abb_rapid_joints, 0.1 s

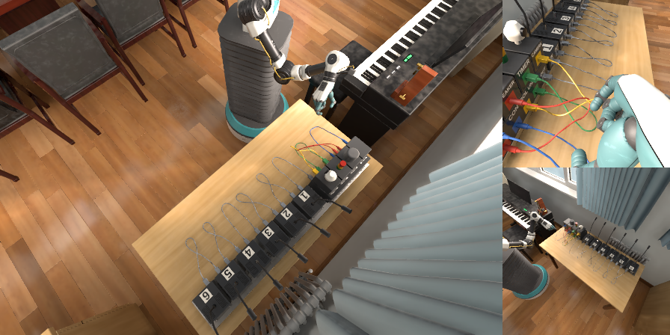R joints 36 6 97 -46 -113 102, 500 -403 223, 46 -26 -85, -49 -87 0, 34, tips 15 13 110, 15 80 110, 7 44 74, -10 41 66, -21 39 60. Torso joints 325. Base. Camera 424 -1135 1199, -14 32 -94, 92 39 0
MoveAbsJ [35.9,5.9,96.6,-46.2,-112.7,102.4], vmax, fine, tool0;
g_MoveTo 33.9;
Set_thumb [14.8,13.2,109.6];
Set_index [15.2,80.2,110.2];
Set_middle [6.5,43.9,73.8];
Set_ring [-9.8,40.6,65.9];
Set_little [-21.4,39.0,59.6];
Set_torso [325.1];
Set_base [0.0,0.0,0.0];

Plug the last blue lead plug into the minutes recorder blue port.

Stop;
